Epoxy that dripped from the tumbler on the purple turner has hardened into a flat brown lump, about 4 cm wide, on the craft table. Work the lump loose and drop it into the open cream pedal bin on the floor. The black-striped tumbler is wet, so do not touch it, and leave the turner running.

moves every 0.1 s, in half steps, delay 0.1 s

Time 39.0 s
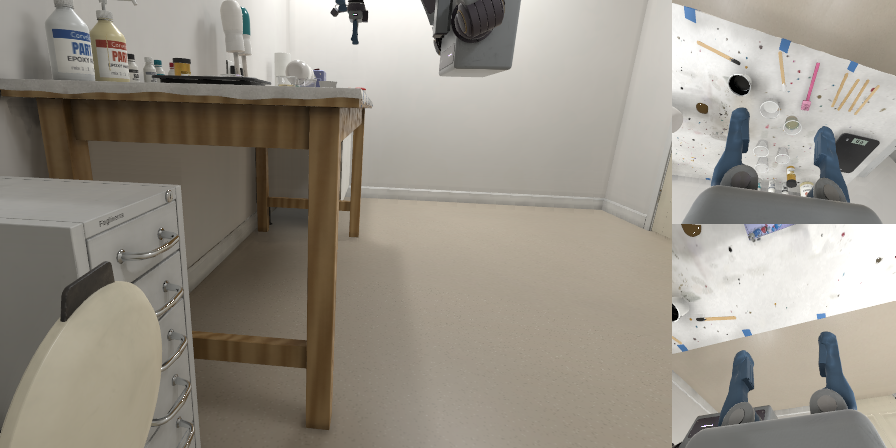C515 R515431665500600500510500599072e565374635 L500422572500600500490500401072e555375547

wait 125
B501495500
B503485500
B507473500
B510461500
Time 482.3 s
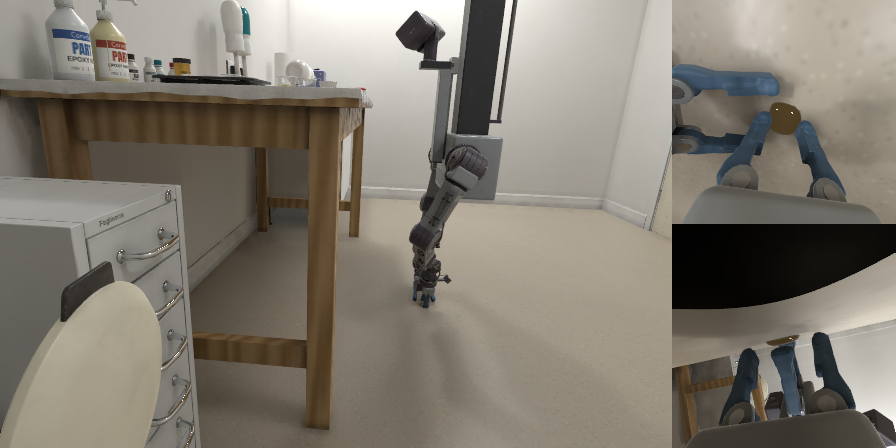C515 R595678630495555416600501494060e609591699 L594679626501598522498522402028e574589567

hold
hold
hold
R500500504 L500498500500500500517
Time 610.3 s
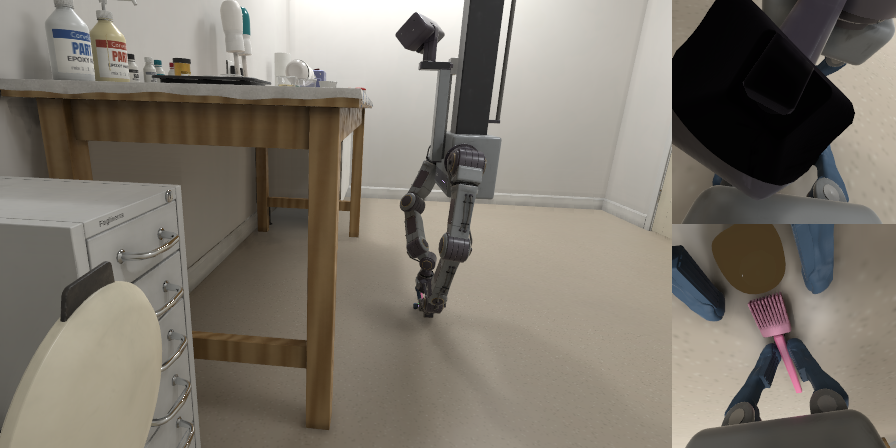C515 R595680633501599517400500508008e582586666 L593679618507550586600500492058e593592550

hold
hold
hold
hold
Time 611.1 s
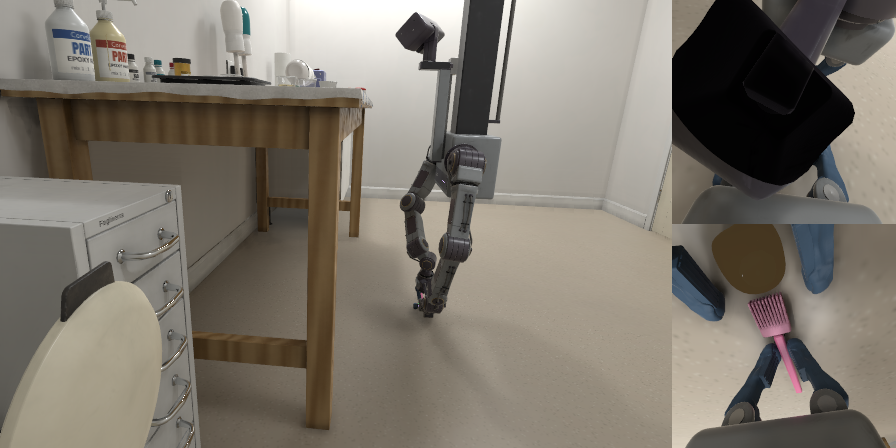C515 R595680633501599517400500508008e582586666 L593679618507550586600500492058e593592550

hold
hold
hold
hold
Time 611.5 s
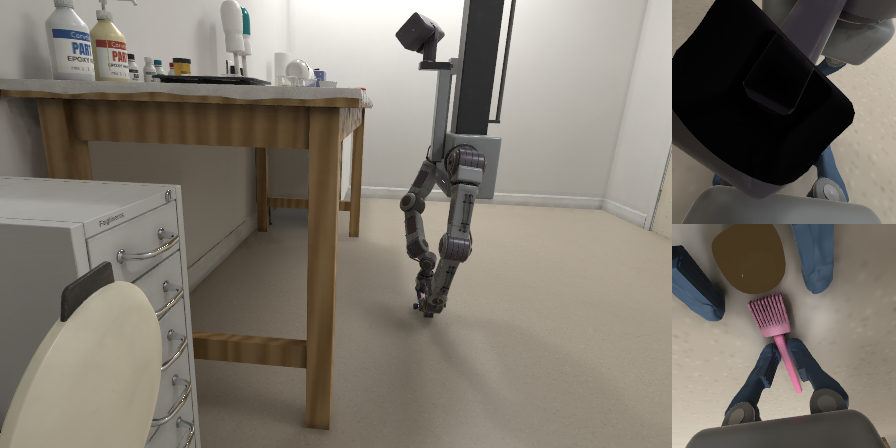C515 R595680633501599517400500508008e582586666 L593679618507550586600500492058e593592550

hold
hold
hold
hold
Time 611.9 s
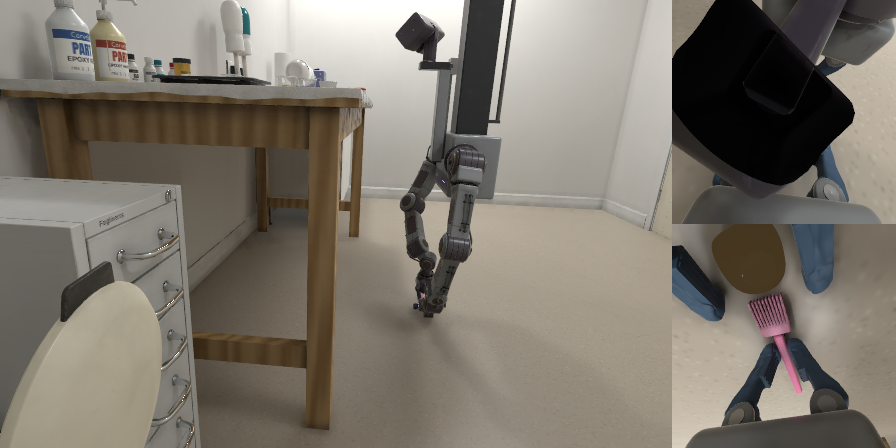C515 R595680633501599517400500508008e582586666 L593679618507550586600500492058e593592550

hold
hold
hold
hold
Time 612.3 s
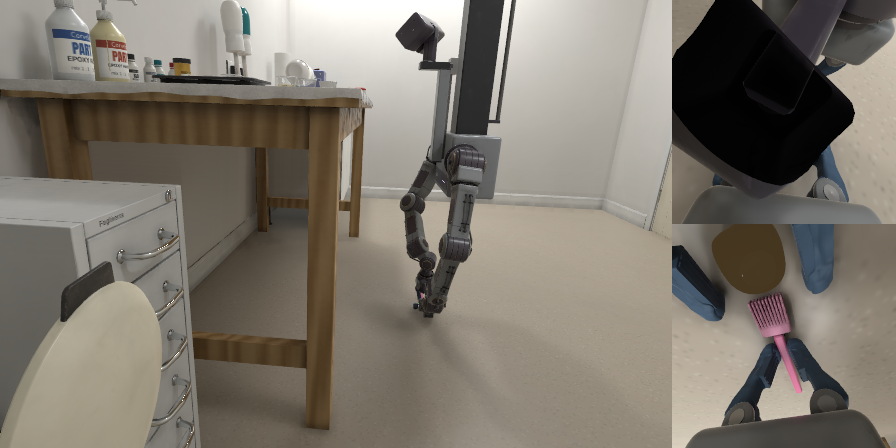C515 R595680633501599517400500508008e582586666 L593679618507550586600500492058e593592550

hold
hold
hold
hold
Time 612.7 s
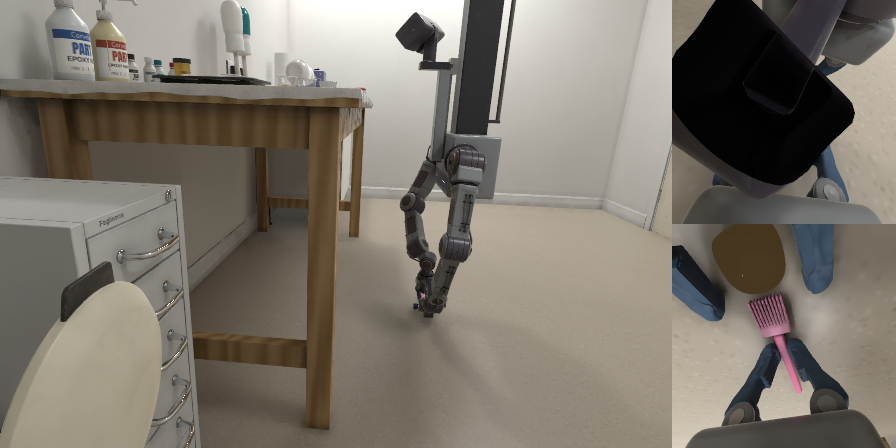C515 R595680633501599517400500508008e582586666 L593679618507550586600500492058e593592550

hold
hold
hold
hold
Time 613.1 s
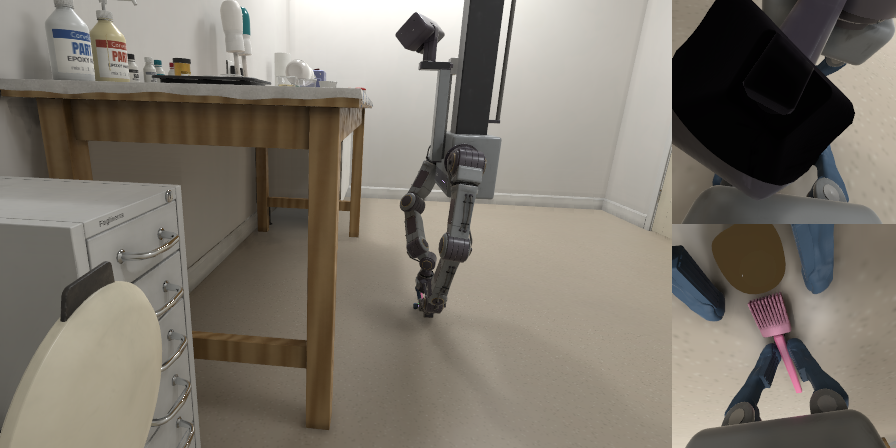C515 R595680633501599517400500508008e582586666 L593679618507550586600500492058e593592550

hold
hold
hold
hold
